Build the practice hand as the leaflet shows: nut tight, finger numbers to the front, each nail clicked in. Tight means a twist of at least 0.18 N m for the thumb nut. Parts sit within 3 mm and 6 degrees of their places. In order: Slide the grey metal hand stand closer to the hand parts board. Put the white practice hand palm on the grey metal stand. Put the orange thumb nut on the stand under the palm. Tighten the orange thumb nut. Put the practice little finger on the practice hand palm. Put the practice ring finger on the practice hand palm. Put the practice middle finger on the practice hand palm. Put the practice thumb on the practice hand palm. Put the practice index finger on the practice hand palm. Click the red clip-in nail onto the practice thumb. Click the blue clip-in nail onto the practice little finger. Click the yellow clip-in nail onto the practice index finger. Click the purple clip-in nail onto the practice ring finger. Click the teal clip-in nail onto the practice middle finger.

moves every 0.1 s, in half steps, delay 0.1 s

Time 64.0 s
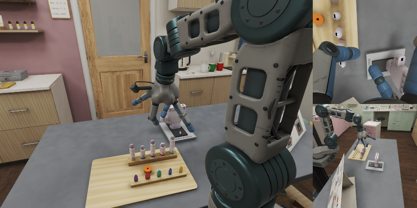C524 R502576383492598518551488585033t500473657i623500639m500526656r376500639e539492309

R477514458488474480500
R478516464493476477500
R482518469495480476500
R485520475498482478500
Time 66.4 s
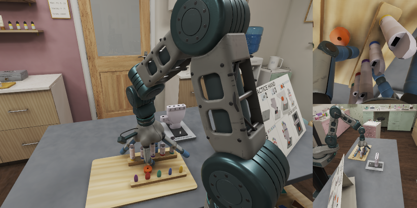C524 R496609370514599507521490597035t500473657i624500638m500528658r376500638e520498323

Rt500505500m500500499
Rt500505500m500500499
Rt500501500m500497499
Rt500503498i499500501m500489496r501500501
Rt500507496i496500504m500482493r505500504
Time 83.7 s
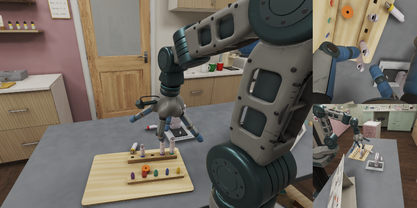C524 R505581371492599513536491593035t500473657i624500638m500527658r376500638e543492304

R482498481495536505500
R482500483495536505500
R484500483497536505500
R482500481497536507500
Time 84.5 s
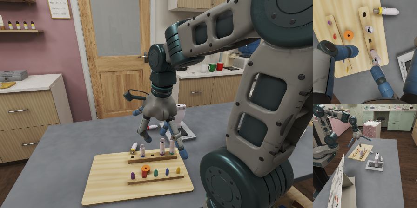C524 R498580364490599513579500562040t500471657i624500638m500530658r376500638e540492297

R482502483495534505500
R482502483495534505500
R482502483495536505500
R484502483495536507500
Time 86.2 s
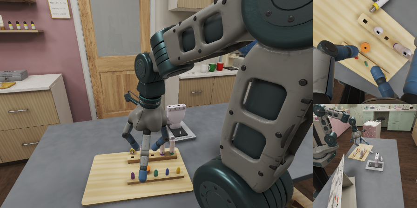C524 R490586355489599512599511501040t500471657i624500638m500530658r376500638e535492293

R500580500
R500580500
R500572500
R502558500
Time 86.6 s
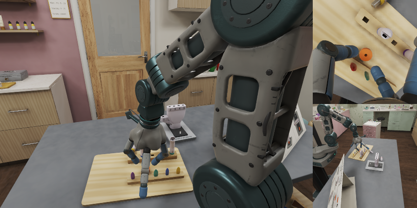C524 R490602355490599512599510501040t500471657i624500638m500530658r376500638e529492300

R502540500
R502520500
R500506500
Rt500505500m500497501
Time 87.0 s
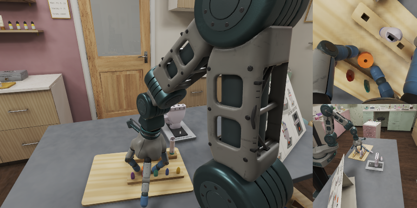C524 R490609355490599512599510501039t500471657i624500638m500528657r376500638e526493306

Rm500497501
Rt500505500m500497501
Rt500505500m500496501
Rt500505500m500496501
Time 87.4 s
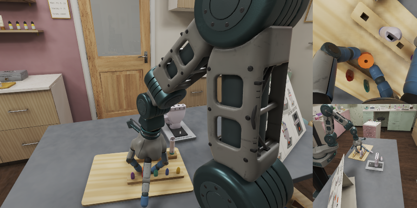C524 R490609356490599512599510501030t500476658i624500638m500525657r376500638e526493306

Rt500505500m500496501
Rt500503498m500497498
Rt500506496i497500502m500489495r503500503
Rt500510494i494500505m500483491r507500506
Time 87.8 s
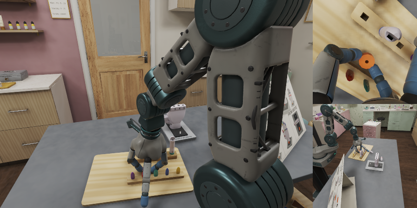C524 R490609356490599512599510501026t500480657i624500638m500524657r376500638e526493306

Rt500511495i493500506m500482492r507500506
Ri493500505m500483492r507500505
Ri493500505r507500505
Ri493500505r507500505
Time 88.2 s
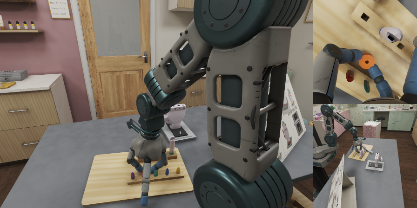C524 R490609356490599512599510501023t500480656i615500645m500523656r384500645e526493306

Ri493500505r507500505
Ri493500505r507500505
Ri493500504r507500504
R498494498i493500504r506500504
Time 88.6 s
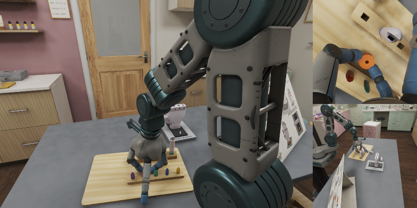C524 R490609356490599512599510501023t500480656i607500651m500523656r393500651e526493306

R498486498
R500474500t500508497i494500503m500486494r504500502
R500464502t500504498m500491496r501500500
R502456502500504500500t500503499m500493498r499500499
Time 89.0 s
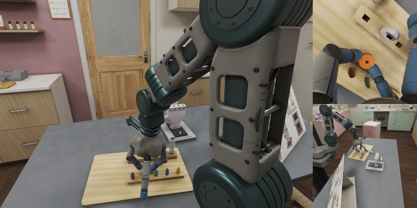C524 R490605355489599512599511501024t500480657i600500655m500523656r398500654e527493304

R503452504498506500500i499500500m500493497r501500500
R509440513498510500500t500504498m500492497r502500501
R518430527498514502500t500506497m500490495r503500501
R529428543498520502500t500507497m500488495r503500501
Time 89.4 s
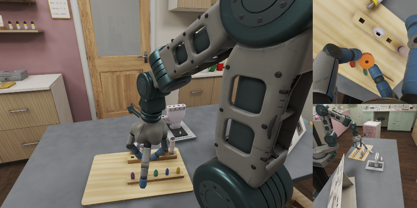C524 R491594357489599512599511495025t500480657i598500655m500523657r399500654e531492298

R540432559498522502500t500508497i499500501m500486494
R547442572498524500500t500509496m500485493
R553454579500524500500t500510495m500483492r501500501
R555466583500524500500
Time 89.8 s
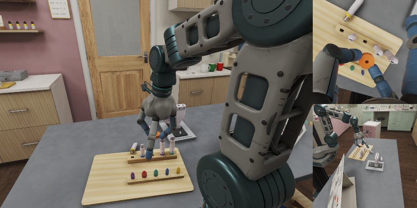C524 R500580370490599513597513479023t500480657i598500656m500522657r402500655e535492299

R558474586502522502500t500508496m500486493
R560482588502522502500t500504498i499500500m500491496r501500500
R560488586502522500500t500503499i500500499m500493497r500500499
R558492586502522500500t500504499i501500499m500492497r499500499
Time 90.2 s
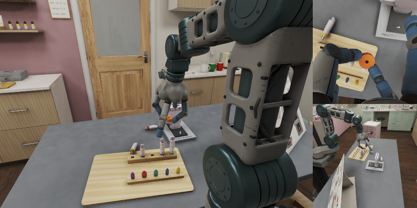C524 R512575388491598515592514464024t500480657i597500656m500522657r403500656e537492309

R556498587502520502500t500506498m500490496r499500500
R555514583502518502500t500505498m500493497r499500500
R549536572502516502500t500506497m500491496
R532566547502510500500t500507497m500489495
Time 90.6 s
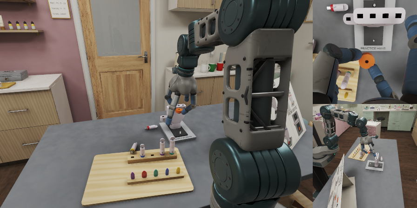C524 R524577406493598517586514451024t500479657i598500655m500522657r402500655e539494324

R512586520504504499500t500508496m500487494r501500500
R501588504504502497500t500509496m500485493
R500578498503502495500t500510496i500500501m500484492
R500562498m500483492
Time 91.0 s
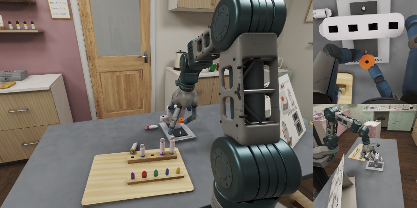C524 R527593410495598518584514448023t500480656i598500655m500522657r403500656e539497333

R498544498
R497522496t500510495i499500500
R500508498t500508496i500500499m500486493
Rt500505498m500491496r501500501
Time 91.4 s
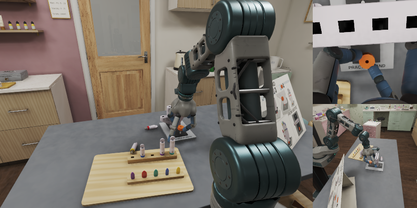C524 R527601410496598519584513448023t500480657i597500656m500522657r403500655e538499337

Rt500503499m500493497r499500500
Ri501500500
R500500498502500498500i501500500r498500499
R500504498i501500500r498500499
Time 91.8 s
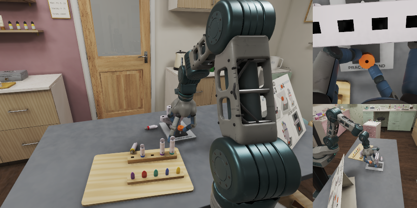C524 R527601410496598519584513448024t500479657i598500655m500522657r402500656e538499337

R498508498
R500508500
R500506500
R500506500500498500500
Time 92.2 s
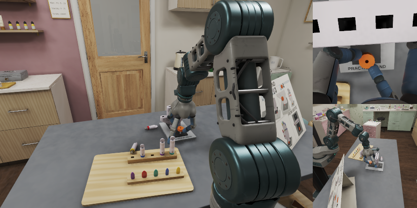C524 R527603410497598519584513448024t500479657i599500655m500522657r401500655e537500337

R500506500
R502508500
R500508500
R500508500
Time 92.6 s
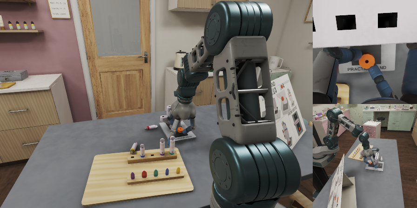C524 R527604410497598519585513448024t500479657i599500655m500522657r401500655e537500338

R500506500
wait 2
Rt500504498i501500500m500495498
Rt500501499i501500500m500498499
Rt500499500i499500500m500501500
Rt500497500i499500500m500503500
Rt500497500m500504500
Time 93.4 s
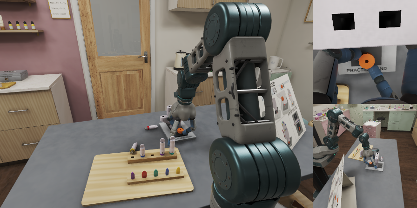C524 R527605410497598519585513448027t500477657i599500655m500523656r401500655e537500338

hold
Rt500497500i508500495m500501500r492500496
Ri516500490m500501501r484500490
R500496500t500498500i518500489r483500489
R500480500i515500490r486500490
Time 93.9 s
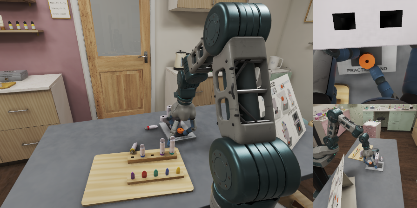C524 R527605410497598519585513449034t500473657i606500651m500526657r393500651e537500338

R500460502500500502500i510500492r490500492
R500438502501498504500i506500495r493500494
R501422504503494505500
R499410506509488502500i502500498
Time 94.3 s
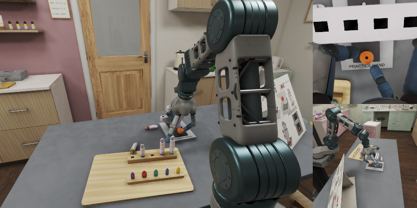C524 R527598410496598520585514449036t500473657i622500640m500527657r378500640e538498335

R498406511514482499500t500494500m500506500
R495420515518476498500t500482500m500518500
R496440519522474496500t500472500m500529500
R496462519523474493500t500466500m500536500
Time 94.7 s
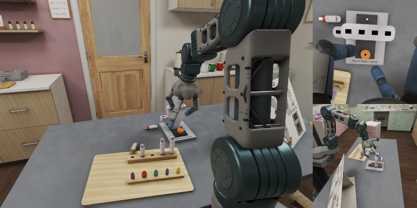C524 R526579412492596528590519462050t500465658i624500639m500534658r377500639e541495326

R493476518525474493500t500464500m500538500
R496486519525474495500t500464499m500539499
R498494519524474495500t500478500m500526499
R498498519523474493500t500488499m500515499
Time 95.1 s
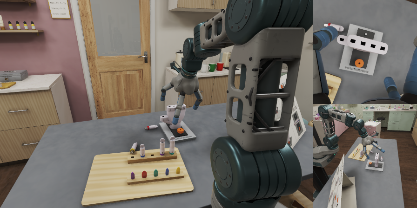C524 R525573417489590543597520483141t500419658i624500639m500579659r377500638e541493320

R495502517525476493500
R495504517527476493500
R497504517527476491500
R497504517524478489500
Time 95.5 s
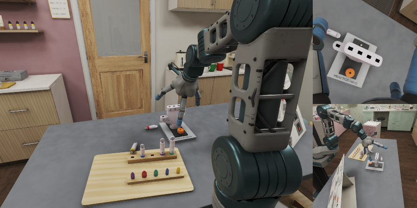C524 R524573421485581556599516505161t500407657i624500639m500594658r377500638e542493318

R497506517524480489500
R496508513523482491500
R498510511519486492500
R499510506515488493500
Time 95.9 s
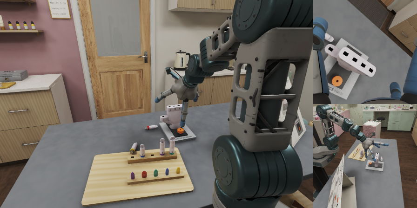C524 R523574425481572567597506522161t500407657i624500639m500594658r377500638e543493318

R499510504511492496500
R500506502506496499500
hold
hold
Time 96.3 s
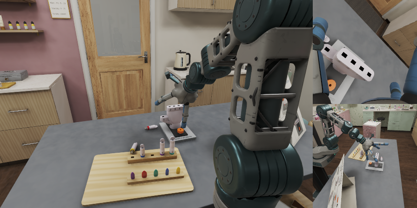C524 R523576426479567571596500528161t500407657i624500639m500594658r377500638e544493319

hold
R500514500
R500528500
R500538500
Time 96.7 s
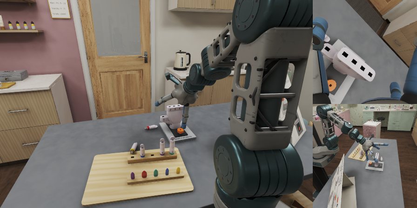C524 R523577426479567571596500528161t500407657i624500639m500594658r377500638e544493320

R500540500
R500538500
R503532504
R516518519
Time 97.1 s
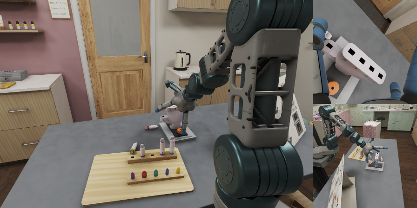C524 R523585426479567571596500528161t500407657i624500639m500594658r377500638e543494325

R527506535
R516500529
R492500512
R475498495
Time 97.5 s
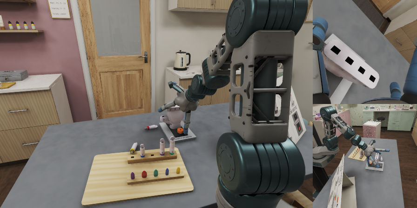C524 R526587431479567571596500528161t500407657i624500639m500594658r376500638e545496331

R467498486
R461498489r502500502
R457500498r503500503
R460500512
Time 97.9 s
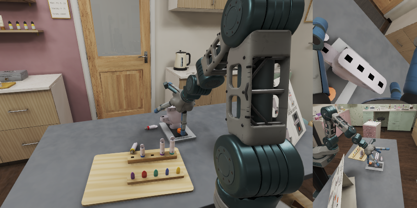C524 R521587430479567571596499529161t500407657i624500639m500594658r371500633e543495330

R467498519
R485498497r506500506
R507498472r506500507
R534500467
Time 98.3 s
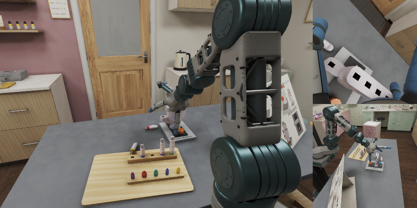C524 R516587430479567571596500528161t500407657i624500639m500594658r375500637e539496330

R551500482r501500501
R554502514
R542500534r499500499
R516500529r499500499
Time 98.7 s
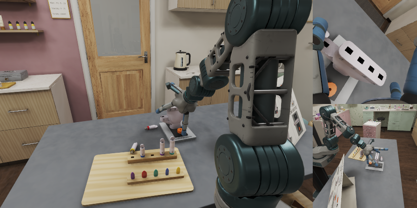C524 R525587429479567571596500528161t500407657i624500639m500594658r376500638e544495328

R492500512
R476498495
R467500488
R459500488
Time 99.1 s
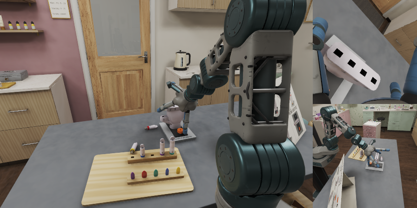C524 R525587431480567571596499528161t500407657i624500639m500594658r374500636e545496331

R454500497r504500503
R458498513r505500505
R467500519r506500506
R485498497502502502500r505500505
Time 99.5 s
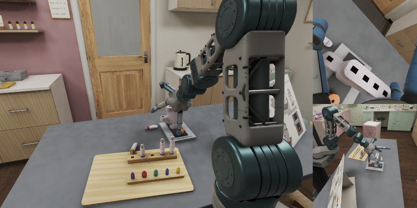C524 R517587431479568571596500529161t500407657i624500639m500594658r371500633e541496330

R507498472r507500507
R534500467r503500503
R552502483r501500501
R554502514r499500499
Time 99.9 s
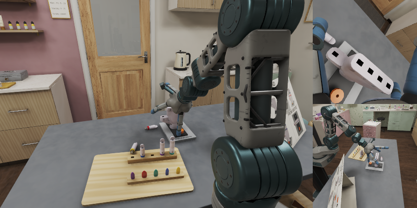C524 R520587426479567572596500528161t500407657i624500639m500594658r377500639e541495327

R542500534
R516500529
R490500512
R476498495r499500499
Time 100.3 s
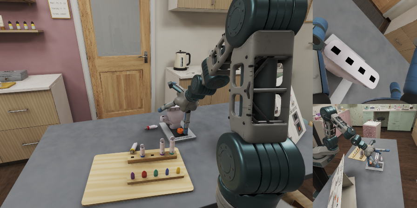C524 R526587432479567571596500528161t500407657i624500639m500594658r375500638e545496331

R467498486r499500499
R459500490
R457500498r502500502
R458500513r504500504
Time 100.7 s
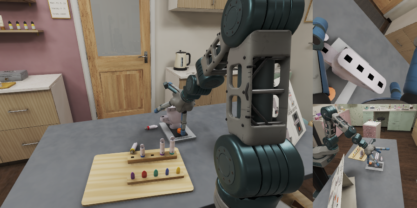C524 R521587430479568571596499529161t500407657i624500639m500594658r371500633e543495330

R467498519r506500506
R485498497r507500507
R506498470r508500508
R534500465r504500503
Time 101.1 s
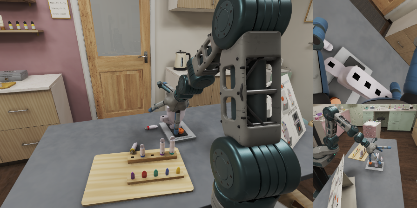C524 R516587430479567571596500528161t500407657i624500639m500594658r375500637e539496330

R549502482r501500500
R554502516r499500499
R544500534
R516500529r499500499
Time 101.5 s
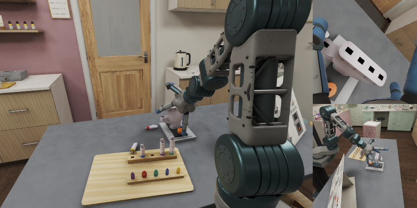C524 R525587429479567571596500528161t500407657i624500639m500594658r376500638e544495328

R490500512
R476498495
R469500486
R461500489r502500502
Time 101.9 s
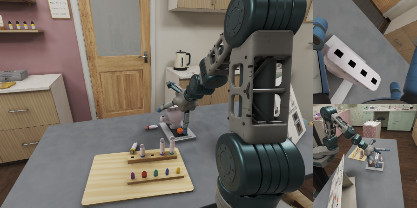C524 R525587431480567571596499528161t500407657i624500639m500594658r373500635e544496331

R457500498r504500504
R460500512
R467498519r508500508
R484498499r509500508
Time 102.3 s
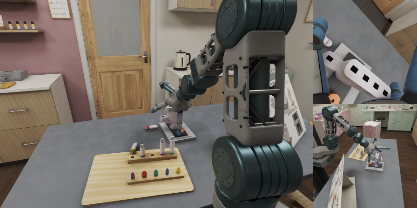C524 R517587431479568571596500528161t500407657i624500639m500594658r371500633e541496330

R505498473r508500508
R534500465r503500503
R551500482r498500498
R554502514
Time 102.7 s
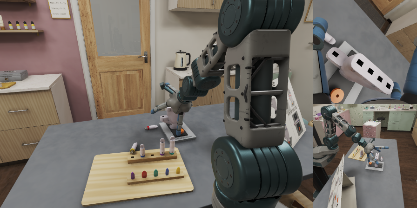C524 R519587426479567572596500528161t500407657i624500639m500594658r379500641e541495327

R544500534
R516500529r499500499
R490500512
R475500497r499500499
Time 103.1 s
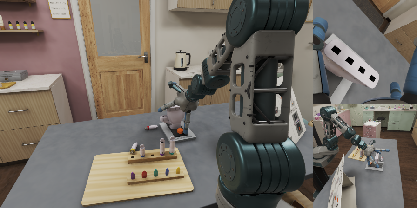C524 R526587431479567571596500528161t500407657i624500639m500594658r375500638e545495331

R467500488r499500499
R459500490
R457500498r503500502
R460500512r504500504
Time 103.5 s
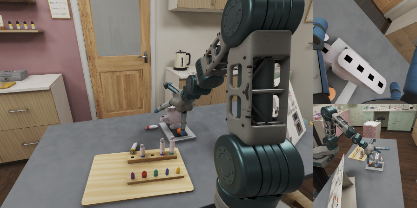C524 R521587430479568571596499529161t500407657i624500639m500594658r370500632e543495330

R467498517r506500506
R485498497r508500508
R507500472r506500506
R534500467
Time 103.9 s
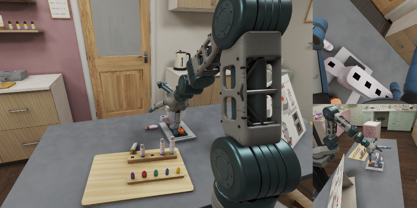C524 R516587430479567571596500528161t500407657i624500639m500594658r376500638e539496331

R549500480r499500499
R537500493
hold
hold
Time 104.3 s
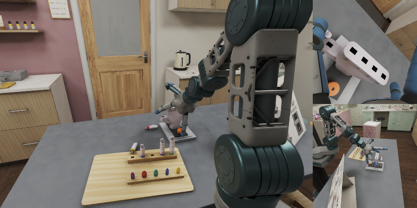C524 R523587426479567572596500528161t500407657i624500639m500594658r376500638e543495327

hold
hold
hold
R516500521
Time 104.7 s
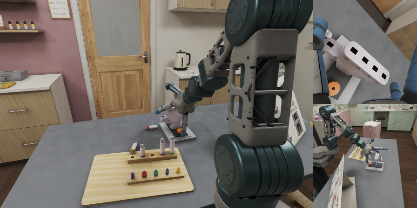C524 R523587426479567571596500528161t500407657i624500639m500594658r376500638e543494327

R530500537
R519502533
R492500512
R474498493
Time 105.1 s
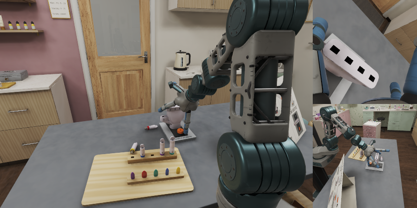C524 R527587432479567571596500528161t500407657i624500639m500594658r376500638e546495331

R467498486
R461500489r502500502
R455500499r504500504
R458498513
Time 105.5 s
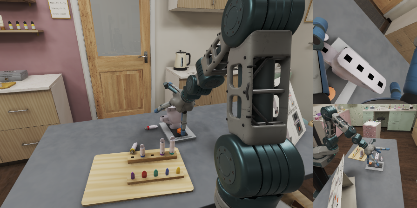C524 R521587430479568571596499529161t500407657i624500639m500594658r371500633e543495330

R467498519
R485498497r507500507
R506500470r508500508
R534500465r504500504
